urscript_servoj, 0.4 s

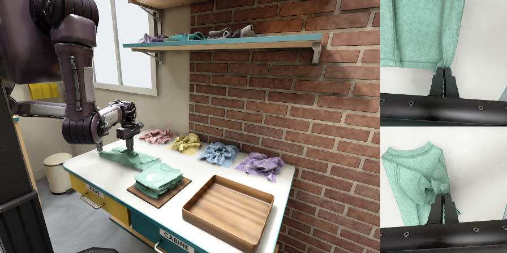R joints -8 5 -36 98 20 -89 -78, 347 -45 109, 0 0 -100, -100 -8 0, 3. L joints -20 6 -6 99 -22 -78 -54, 322 189 56, -1 -1 -100, -99 -12 1, 2. Torso joints 943. Base. Camera -220 -782 530, 79 53 -32, 56 -83 1
servoj([-0.1357, 0.0874, -0.6368, 1.7138, 0.3461, -1.5469, -1.3530]) # right
rq_move(247) # right
servoj([-0.3576, 0.1091, -0.0976, 1.7363, -0.3774, -1.3624, -0.9483]) # left
rq_move(251) # left
set_torso([0.943])
set_base([0.000, 0.000, 0.0000])

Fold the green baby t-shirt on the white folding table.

servoj([-0.0645, 0.0232, -0.5788, 1.6285, 0.2639, -1.6013, -1.4480]) # right
rq_move(255) # right
servoj([-0.2795, 0.0305, -0.0295, 1.6664, -0.4222, -1.4776, -0.9920]) # left
rq_move(255) # left
